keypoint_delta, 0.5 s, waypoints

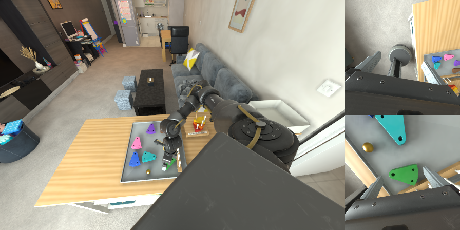R -35 691 308, -17 98 4, 24 0 97, 108. L -495 325 -10, 0 100 0, 32 0 95, 110. Base. Head -45 45. Camera 754, 0 71 71, 100 0 0

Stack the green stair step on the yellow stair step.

R501542500 L500500500 B500500500
